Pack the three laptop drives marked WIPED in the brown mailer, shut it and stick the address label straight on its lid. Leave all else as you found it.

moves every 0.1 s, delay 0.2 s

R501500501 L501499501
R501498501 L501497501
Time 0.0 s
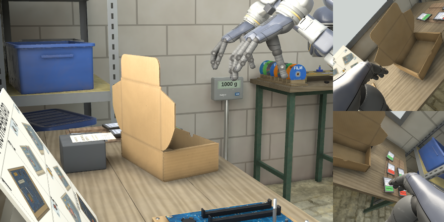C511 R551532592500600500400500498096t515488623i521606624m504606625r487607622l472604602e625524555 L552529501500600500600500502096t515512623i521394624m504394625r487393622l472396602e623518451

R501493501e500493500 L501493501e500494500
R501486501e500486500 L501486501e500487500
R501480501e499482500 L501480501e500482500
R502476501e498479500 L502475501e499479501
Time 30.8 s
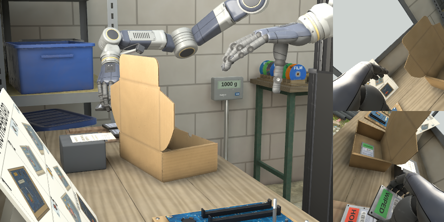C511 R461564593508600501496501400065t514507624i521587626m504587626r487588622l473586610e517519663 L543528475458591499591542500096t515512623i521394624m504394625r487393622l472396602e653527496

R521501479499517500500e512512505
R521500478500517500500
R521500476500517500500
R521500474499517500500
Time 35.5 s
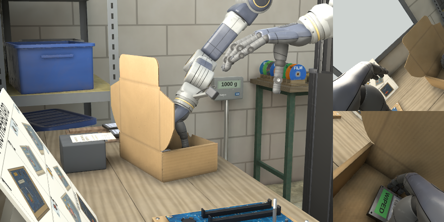C511 R500588531504600492413500450084t515497624i521596625m504596626r487597622l472597606e528536628 L543528475458591500591542500096t515512623i521394624m504394625r487393622l472396602e653527496

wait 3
R501499502
R501498502
R500497501
R500497501
hold
hold
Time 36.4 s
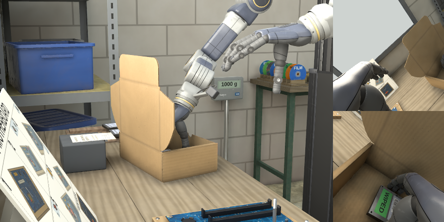C511 R500587531504600492413500450084t515497624i521596625m504596626r487597622l472597606e528536628 L543528475458591500591542500096t515512623i521394624m504394625r487393622l472396602e653527496

hold
R499490502t500498500i500502500m500502500r500502500l500502499
R498480503
R496467505500500500500
R494459507e486488502
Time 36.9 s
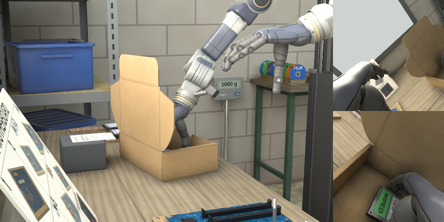C511 R500584531504600492413500450086t515496624i521598625m504597626r487598622l472598606e527535628 L543528475458591500591542500096t515512623i521394624m504394625r487393622l472396602e653527496

R491457514500503500500e486488505
R487462523500506500500e490492510
R483476534500511500500e498500517
R480492543500515500500e505506523
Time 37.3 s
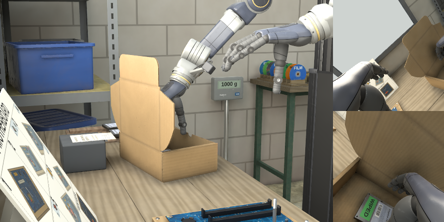C511 R497567536503600492412499453088t515495624i521598625m504598626r487598622l472598606e522531631 L543528475458591500591542500096t515512623i521394624m504394625r487393622l472396602e653527496

R479500547500517499500e509509525
R479502548500517500500e511510524
R479502547500517500500e512509521
R480502545501517500500e511507518
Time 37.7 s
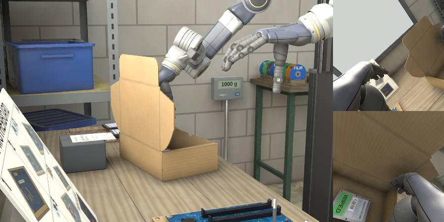C511 R487564554502600491403500474088t515495624i521598625m504598626r487598622l472598606e526535642 L543528475458591500591542500096t515512623i521394624m504394625r487393622l472396602e653527496

R482502542501517500500e510505514
R483501539500517500500e508504512
R484500537500518500500
R485500535500518500500
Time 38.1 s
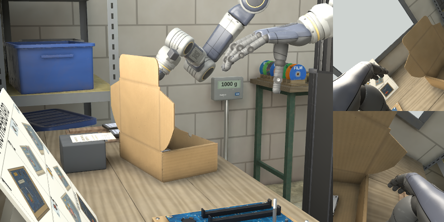C511 R479565573500600491400500500088t515495624i521598625m504598626r487598622l472598606e531538650 L543528475458591500591542500096t515512623i521394624m504394625r487393622l472396602e653527496

R486500533500517500500
R487500532501517500500
R488500531501518500500e500499504
R489500530500518500500e499498504
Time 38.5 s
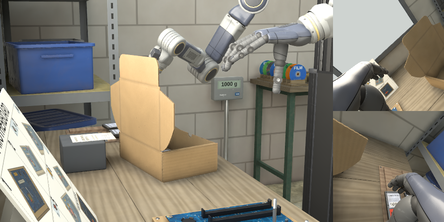C511 R472565588498600491404500527088t515495624i521598625m504598626r487598622l472598606e533539652 L543528475458591500591542500096t515512623i521394624m504394625r487393622l472396602e653527496

R489500530500517500500e499499503
R489499529500517500500e498499501
R488499529500518501500e496497500
R488499529500518501500
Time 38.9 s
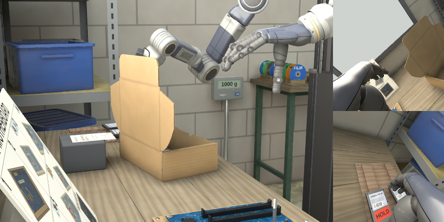C511 R466565601496600492414500551088t515495624i521598625m504598626r487598622l472598606e533539654 L543528475458591499591542500096t515512623i521394624m504394625r487393622l472396602e653527496

R489499529500517500500
R489499528500517500500
R489500529501518500500
R489501528501517500500
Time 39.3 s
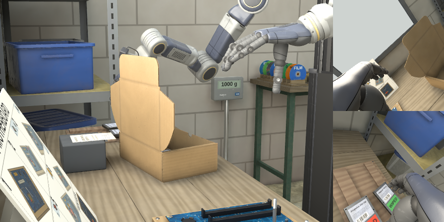C511 R461565614493600494431500573088t515495624i521598625m504598626r487598622l472598606e532538654 L543528475458591499591542500096t515512623i521394624m504394625r487393622l472396602e653527496

R490507526500515500500
R492514522500513500500
R496518513500508500500e499499501
R499517504
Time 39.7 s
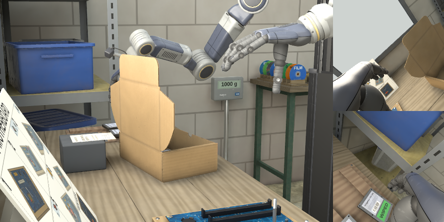C511 R455567625492600496451500587088t515495624i521598625m504598626r487598622l472598606e530537653 L543528475458591499591542500096t515512623i521394624m504394625r487393622l472396602e653527496

R500510501
R501503500
hold
hold
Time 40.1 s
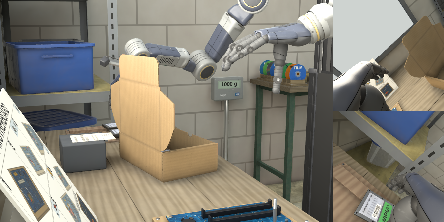C511 R454573627492600496455500589088t515495624i521598625m504598626r487598622l472598606e531537654 L543528475458591499591542500096t515512623i521394624m504394625r487393622l472396602e653527496

hold
hold
hold
R501500500
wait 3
R500508501
R500517502
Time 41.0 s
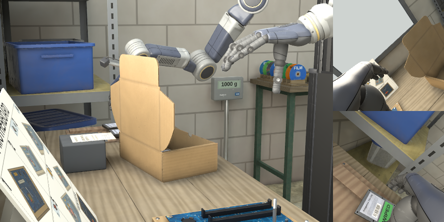C511 R455573627492600496455500589088t515495624i521598625m504598626r487598622l472598606e531537654 L543528475458591499591542500096t515512623i521394624m504394625r487393622l472396602e653527496

R499523502
R499525503t500504500i500495500m500497500r500496500l500496502
R500522502t500512500i500487500m500489500r500488500l500489504
R501516501t500512500i500488500m500489500r500488500l500489503
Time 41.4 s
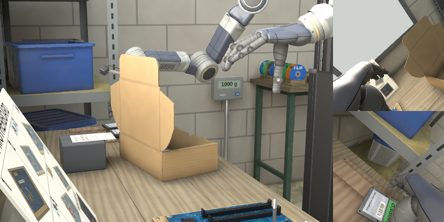C511 R454582628492600496455500589086t515496624i521597625m504597626r487597622l472597606e533539653 L543528475458591499591542500096t515512623i521394624m504394625r487393622l472396602e653527496

R501508500t500511500i500495500m500489500r500490500l500492501
Rt500498500m500495500
R501500501t500503500i500497500m500500499r501500500l500498500
Rt500512500i500493500m500499499r501499500
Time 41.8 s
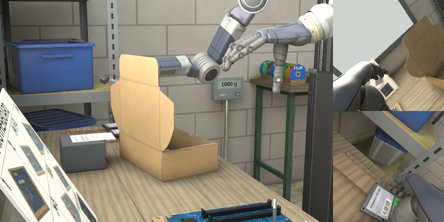C511 R454587628492600496455500589068t515504624i521587625m504586626r487586622l473585609e534540652 L543528475458591499591542500096t515512623i521394624m504394625r487393622l472396602e653527496

Rt501522499i500490500m500497499r500499500
Rt501523499i500489500m501495500r500498500
Rt501522498i500488499m501494499l500499500
Ri500487499r500497500
Rt500521498l500499500
Rm500494500
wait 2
R500490501
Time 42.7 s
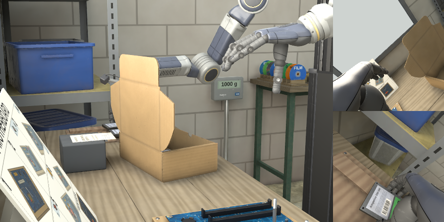C511 R454587628492600496455500589065t515506624i521586625m504586625r487586622l473583609e534540652 L543528475458591499591542500096t515512623i521394624m504394625r487393622l472396602e653527496

R500479501
R501466500e491493505
R502457498500499500500e488490505
R505457491500494500500e490492503
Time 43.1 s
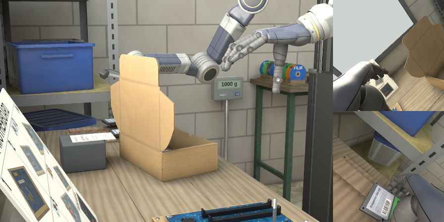C511 R454576627492600496455500589065t515506624i521586625m504586625r487586622l473583609e532539653 L543528475458591499591542500096t515512623i521394624m504394625r487393622l472396602e653527496

R509465482500488500500e494495501
R512479475500484500500e499499500
R513492472500483500500e503502499
R514499471500482500500e505504499
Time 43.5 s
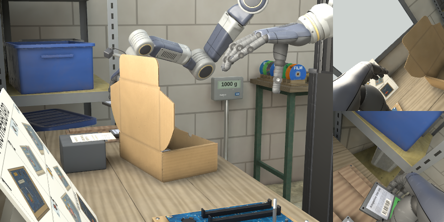C511 R457564620492600495442500581065t515506624i521586625m504586625r487586622l473583609e530536654 L543528475458591499591542500096t515512623i521394624m504394625r487393622l472396602e653527496

R513501471500482500500
R513501472500482500500
R513501471499482500500
R513500471499482500500
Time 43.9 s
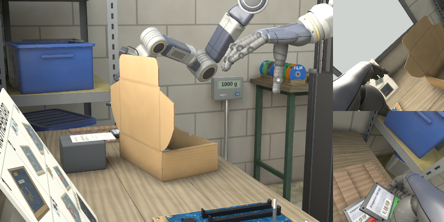C511 R463564607494600494422499562065t515506624i521586625m504586625r487586622l473583609e532538654 L543528475458591499591542500096t515512623i521394624m504394625r487393622l472396602e653527496

R514500471500482500500e500500499
R514500471500482500500e498499499
R514500471500481500500e498499498
R514500470500482500500e497499496
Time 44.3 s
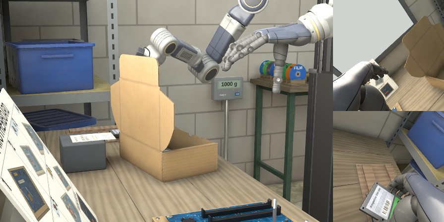C511 R469564594496600492408499538065t515506624i521586625m504586625r487586622l473583609e533539653 L543528475458591499591542500096t515512623i521394624m504394625r487393622l472396602e653527496

R515500469499482500500e496499495
R516500467499482500500e495498493
R516500465500482500500e493496491
R517499463500482500500e491495488
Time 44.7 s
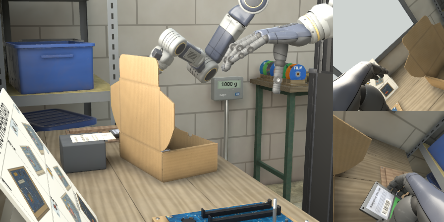C511 R475565580499600491401500511065t515506624i521586625m504586625r487586622l473583609e532539651 L543528475458591499591542500096t515512623i521394624m504394625r487393622l472396602e653527496

R519498461500482500500e490494486
R521498457499482500500e488493483
R522498455499482500500e487492479
R523498454500483500500e487491476
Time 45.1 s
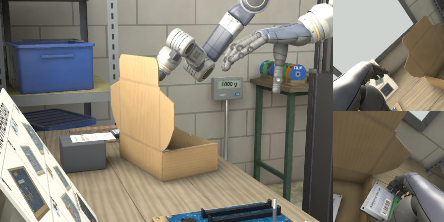C511 R484565562501600492401500483065t515506624i521586625m504586625r487586622l473583609e527536645 L543528475458591499591542500096t515512623i521394624m504394625r487393622l472396602e653527496

R523497454500483500500e488489474
R522497456499483500500e490489474
R520499460499485500500e492490475
R513506474499491500500
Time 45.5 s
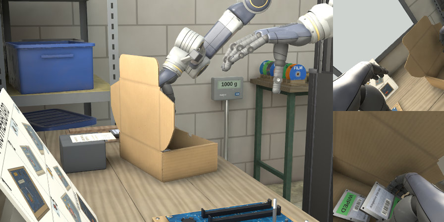C511 R494564541503600493409500458065t515506624i521586625m504586625r487586622l473583609e522531633 L543528475458591499591542500096t515512623i521394624m504394625r487393622l472396602e653527496

R506512490499496500500
R502509499
hold
R500499502500500500500
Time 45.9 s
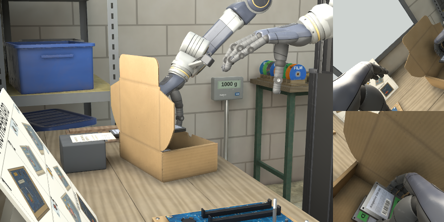C511 R497568533504600492413500450065t515506624i521586625m504586625r487586622l473583609e522531629 L543528475458591500591542500096t515512623i521394624m504394625r487393622l472396602e653527496

hold
R500500501
R501506502
R501513503
R501522504
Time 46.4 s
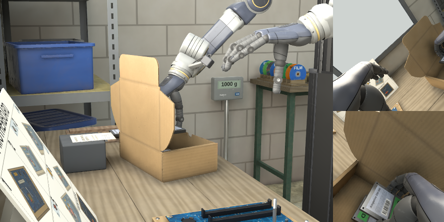C511 R497568533504600493413500450065t515506624i521586625m504586625r487586622l473583609e522531629 L543528475458591500591542500096t515512623i521394624m504394625r487393622l472396602e653527496

R502528504
R502527503
R501521503e504503502
R501515502
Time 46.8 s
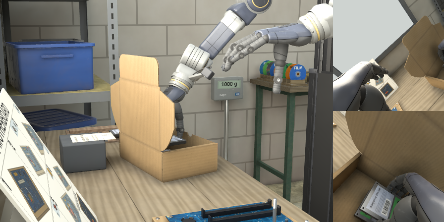C511 R498580535504600493413500450065t515506624i521586625m504586625r487586622l473583609e526535631 L543528475458591500591542500096t515512623i521394624m504394625r487393622l472396602e653527496

R500511502t500516499i500491500m500496500r500498500
R501506501t500505500i500497500m500499500r500499500
Rt500499500i500501500m500501500r500501500l500501500
Rt500498500i500502500m500502500r500502500l500503500
